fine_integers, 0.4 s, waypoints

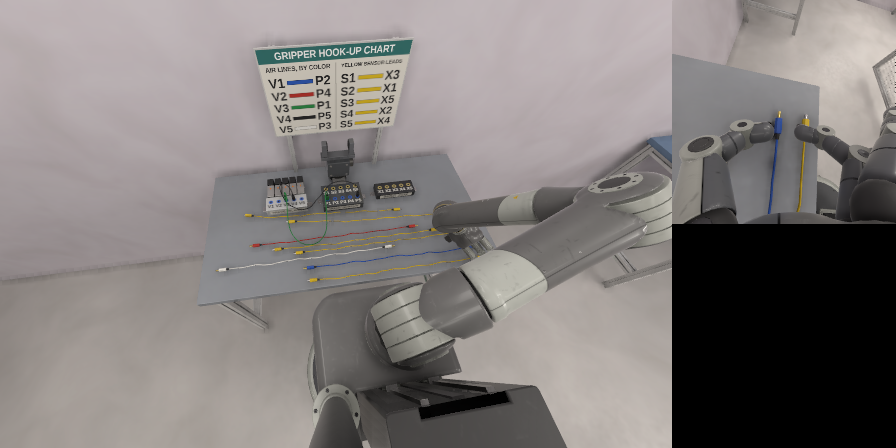R 354 -457 912, -5 -69 -72, -99 -8 14, 24, tips 0 -25 158, 30 125 157, 0 23 160, -30 125 157. Base. Camera 7 146 1763, 51 -8 -86, -15 -99 0
35391,-45727,91245,18636,-16205,5966,2427,0,-2462,15789,3034,12479,15670,0,2294,16001,-3034,12465,15701,0,0,0

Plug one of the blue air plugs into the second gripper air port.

35447,-46229,85777,18418,-16413,5870,2434,0,-2452,15793,3034,12484,15665,0,2269,15989,-3034,12479,15688,-16,-1,-1
